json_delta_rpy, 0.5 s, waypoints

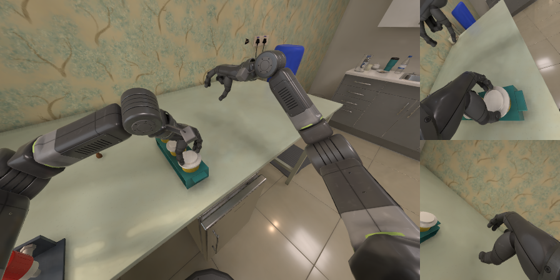R 638 -110 1227, 37 33 -87, 64 58 50, 62, tips 15 9 125, 23 85 126, 6 85 125, -10 40 66, -21 39 60. L 420 8 1100, -1 1 -100, -76 65 1, 56, tips 15 -10 124, 24 -80 126, 6 -83 125, -10 -42 57, -22 -41 52. Base. Head -8 38. Camera 88 -13 1429, 77 -11 -63, -14 -99 0

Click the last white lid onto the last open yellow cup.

{"right": {"position": {"x": 0.0, "y": -0.1, "z": -0.2}, "thumb": {"thumb_x": 0.1, "thumb_y": -0.5, "thumb_z": 0.0}, "index": {"index_x": 0.0, "index_y": -0.2, "index_z": 0.0}, "middle": {"middle_x": 0.0, "middle_y": 0.4, "middle_z": 0.0}, "ring": {"ring_x": -0.1, "ring_y": -0.7, "ring_z": 0.0}, "little": {"little_x": 0.9, "little_y": 0.0, "little_z": 0.1}}, "left": {"position": {"x": -0.5, "y": 0.3, "z": -14.1}, "rotation": {"roll": 0.0, "pitch": 0.5, "yaw": 0.0}, "grip": 0.43, "thumb": {"thumb_x": 0.4, "thumb_y": -6.0, "thumb_z": -0.2}, "index": {"index_x": -0.3, "index_y": 1.9, "index_z": -0.1}, "middle": {"middle_x": 0.0, "middle_y": 3.1, "middle_z": 0.3}, "ring": {"ring_x": 0.3, "ring_y": 0.6, "ring_z": 0.1}, "little": {"little_x": 0.4, "little_y": 0.0, "little_z": -0.1}}, "base": {"forward": 0.1, "left": 0.1, "turn_left": 0.0}, "head": {"pan": 0.1, "tilt": 0.0}}
